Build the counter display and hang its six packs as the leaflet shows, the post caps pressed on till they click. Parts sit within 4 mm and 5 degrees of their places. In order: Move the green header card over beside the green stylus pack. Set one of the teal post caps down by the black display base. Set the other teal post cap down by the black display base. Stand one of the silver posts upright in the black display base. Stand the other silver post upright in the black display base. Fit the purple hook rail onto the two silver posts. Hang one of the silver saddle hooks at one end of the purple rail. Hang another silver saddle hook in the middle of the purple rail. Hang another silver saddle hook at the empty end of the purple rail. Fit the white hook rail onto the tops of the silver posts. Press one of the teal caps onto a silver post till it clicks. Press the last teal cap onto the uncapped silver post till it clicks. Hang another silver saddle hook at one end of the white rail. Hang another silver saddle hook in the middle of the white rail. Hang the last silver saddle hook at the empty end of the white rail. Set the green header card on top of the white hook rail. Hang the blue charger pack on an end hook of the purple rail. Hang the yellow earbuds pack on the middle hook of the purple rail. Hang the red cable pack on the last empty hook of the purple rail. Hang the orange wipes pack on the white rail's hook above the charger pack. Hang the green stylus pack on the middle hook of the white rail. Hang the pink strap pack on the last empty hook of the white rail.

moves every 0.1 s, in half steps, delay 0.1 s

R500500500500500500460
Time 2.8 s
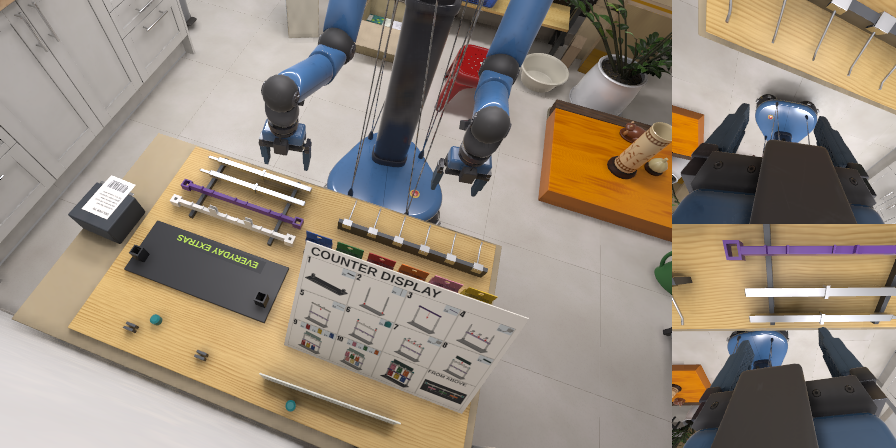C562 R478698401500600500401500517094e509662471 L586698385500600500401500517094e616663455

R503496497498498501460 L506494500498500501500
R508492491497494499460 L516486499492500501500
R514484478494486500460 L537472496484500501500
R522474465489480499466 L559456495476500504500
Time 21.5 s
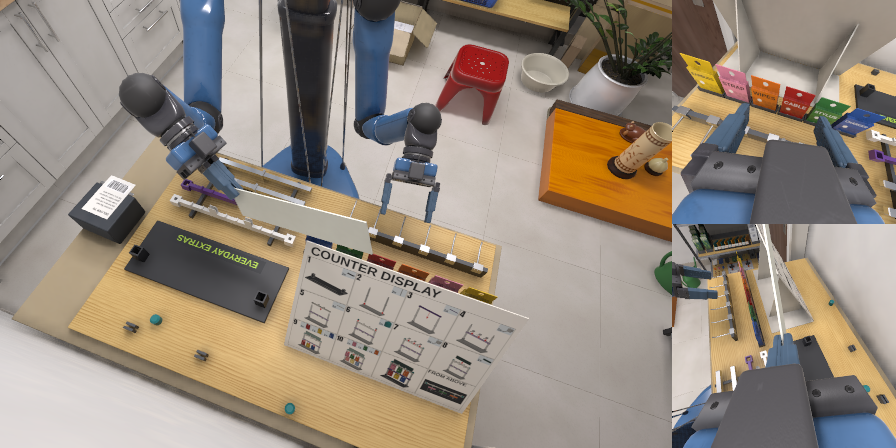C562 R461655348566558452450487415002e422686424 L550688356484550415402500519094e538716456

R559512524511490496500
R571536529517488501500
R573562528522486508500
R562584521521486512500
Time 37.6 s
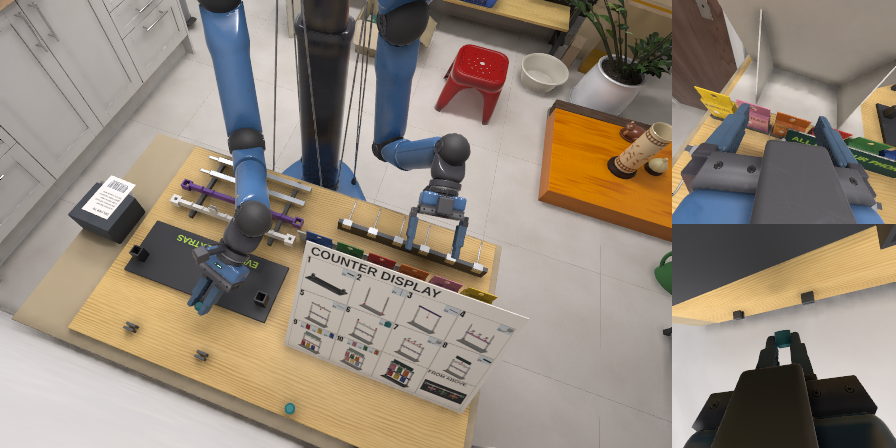C562 R437701307447556436580507440021e450697415 L563688333484550415402500519094e551716434

R560464583503506508500
R554464585498506507500
R547468590494506508500
R533476586491504505500
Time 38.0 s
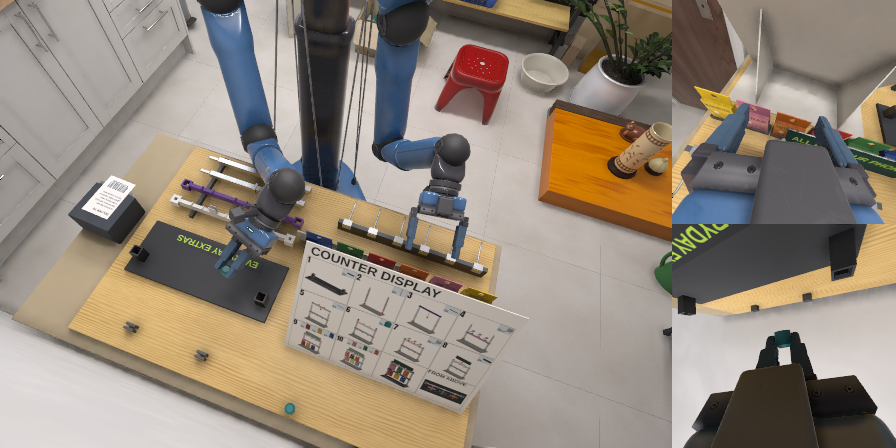C562 R450693325442552438577511437021e457702423 L563688333484550415402500519094e551716434

R520484573489504504500
R508492556491504503500
R498500543490502501500
R479510543489498499500
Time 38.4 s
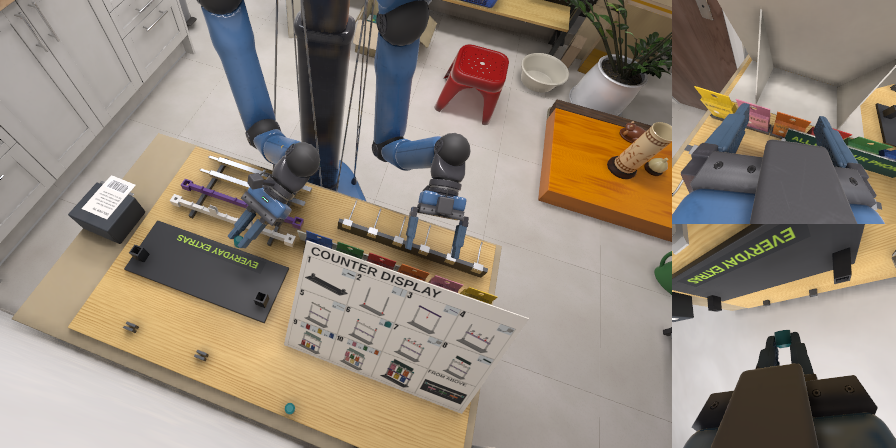C562 R454690340439546436575508435021e458707434 L563688333484550415402500519094e551716434

R458520550491492497500
R435534545496486495500
R419542534502480493500
R412546521508476493500
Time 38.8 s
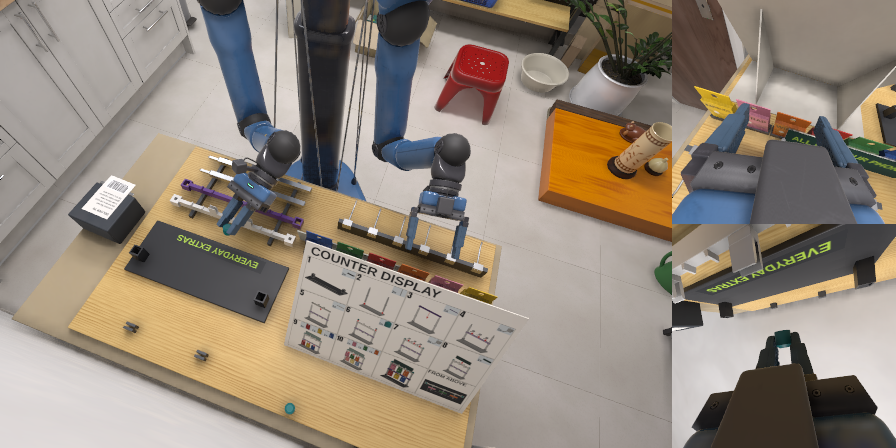C562 R443696349446545429580503441021e449714449 L563688333483550415402500519094e551716434

R411548513512474492500
R412548509512474492500
R418546507510476492500
R437542507508482493500
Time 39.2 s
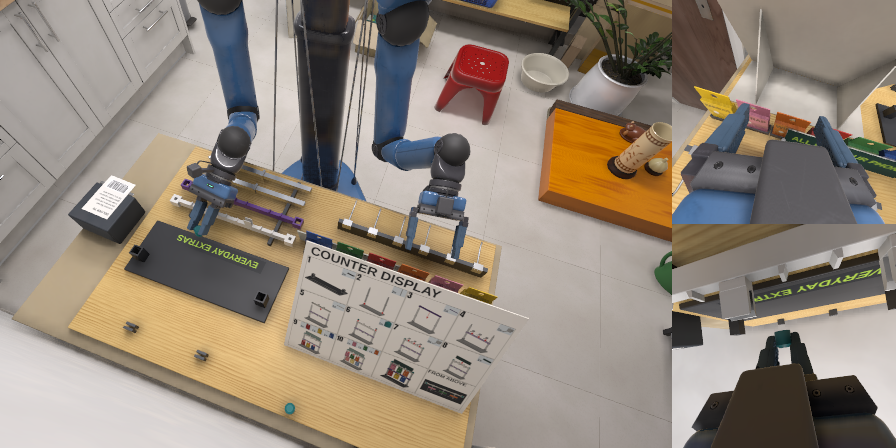C562 R424706352464554424591502458021e439717463 L563688333483550415402500519094e551716434

R458538506507488496500
R477534501504494499500
R492528501
R498516501500498500500
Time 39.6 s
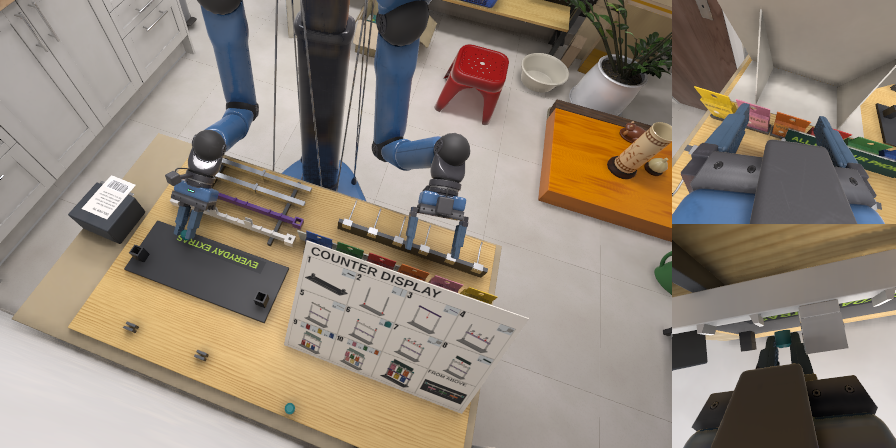C562 R415714353471558423594500465021e438718468 L563688333484550415402500519094e551716434

R500504500
hold
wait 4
R500502500
R500506500
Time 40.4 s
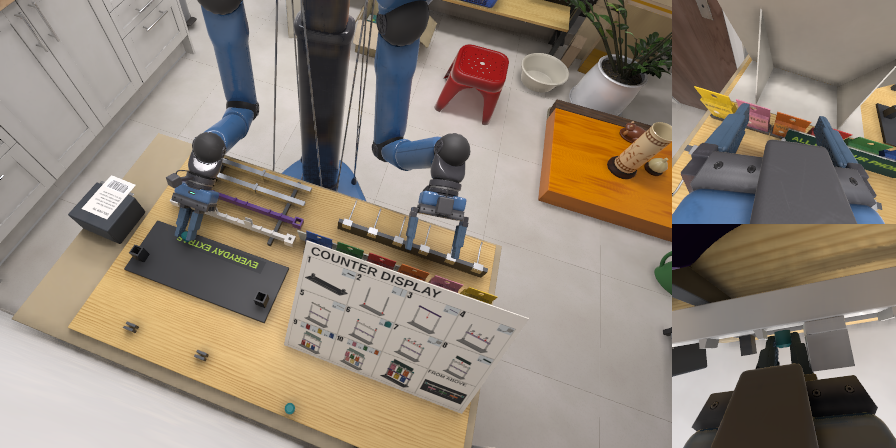C562 R415716353472558423594500466021e438718470 L563688333484550415402500519094e551716434

R500510500
R502510499
R502510499
R500508500
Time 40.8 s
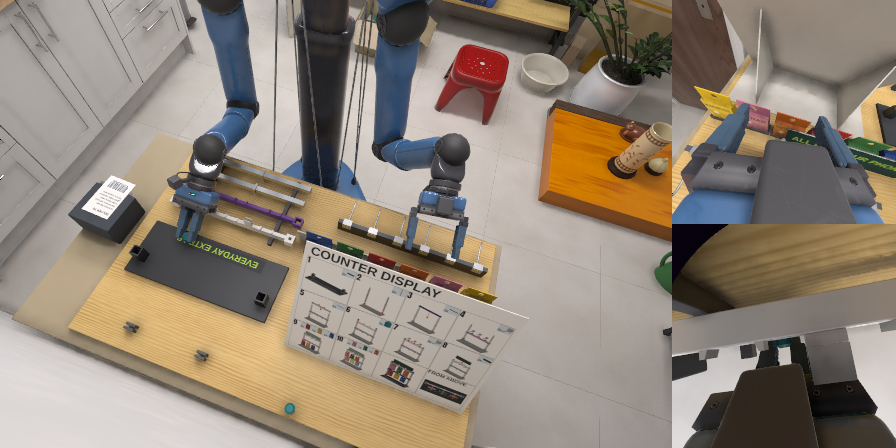C562 R416717353472558423594500466021e438718470 L563688333484550415402500519094e551716434

R499508503
R501506502
R500504500
R500504500499500503500
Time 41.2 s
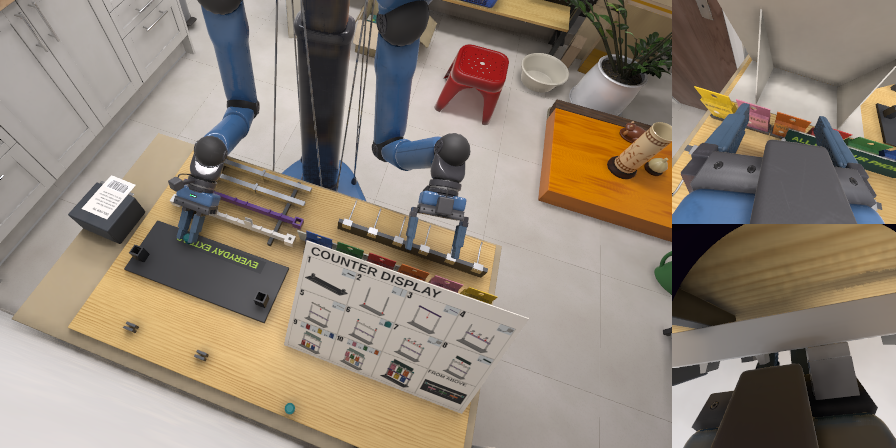C562 R416719353472558423594500466021e438718471 L563688333484550415402500519094e551716434

hold
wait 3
R500500500500500500500
hold
hold
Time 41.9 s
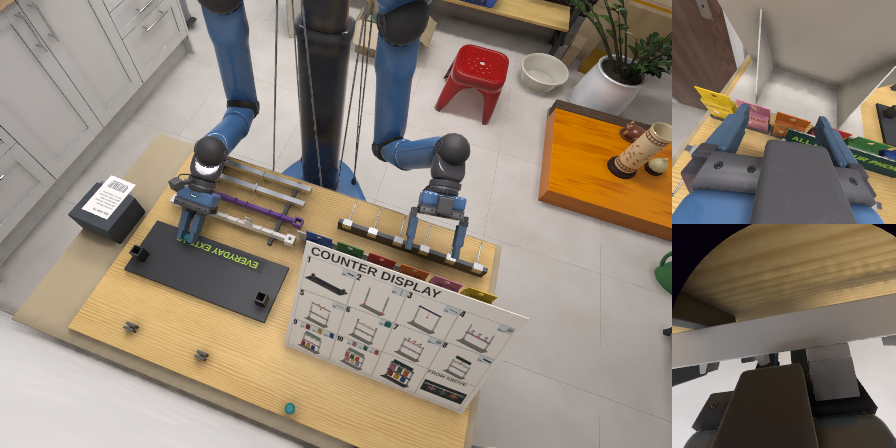C562 R416719353472558423594500466021e438718471 L563688333484550415402500519094e551716434

hold
R500500500500500500517
hold
hold
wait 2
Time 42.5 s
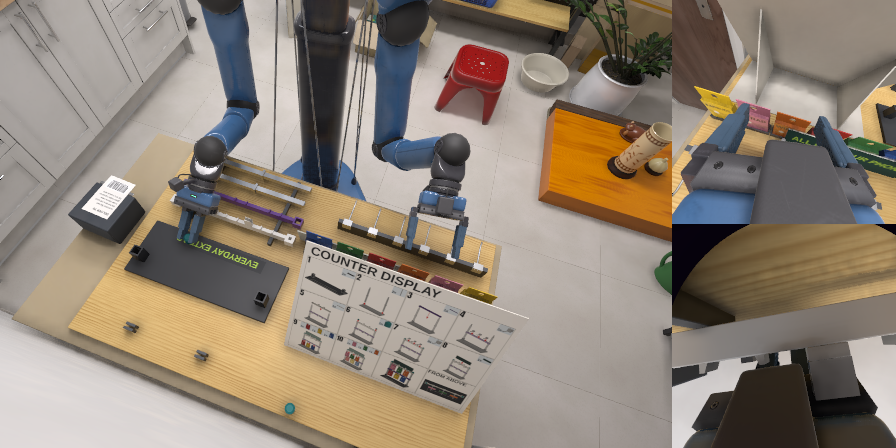C562 R416719353472558423594500466025e438718471 L563688333484550415402500519094e551716434

hold
hold
R500490500498500501500
R499478498498500501506
R502460499500502500500
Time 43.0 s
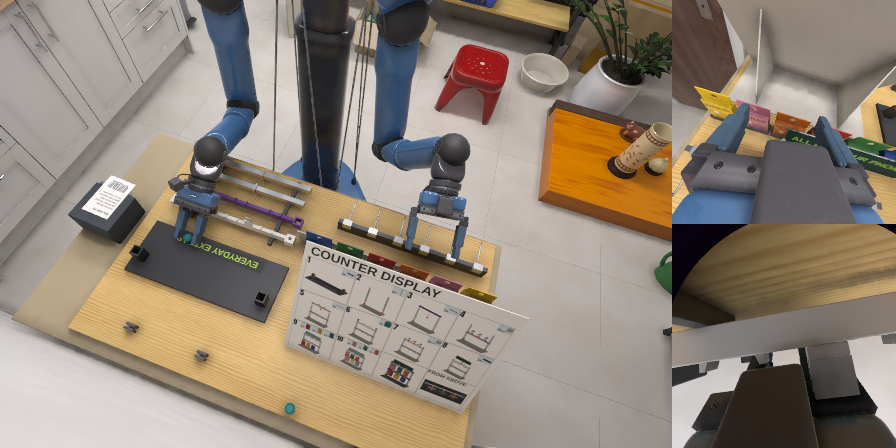C562 R416718353472558423594500466038e438718471 L563688333484550415402500519094e551716434

R508446499500504500500
R527440499495512497500
R552442499490522495500
R570444500487528494500
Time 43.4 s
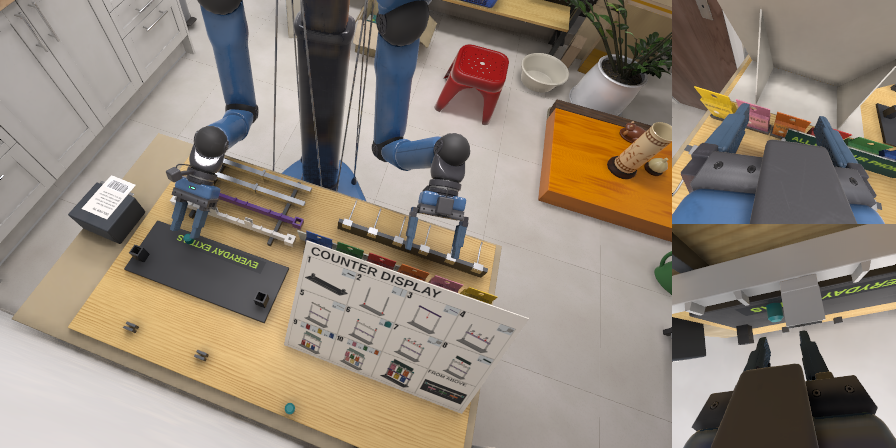C562 R418708353469557424592499462044e438718465 L563688333484550415402500519094e551716434

R578444499485532492500
R578444499485534492500
R578446499487532492500
R569452498488532489500
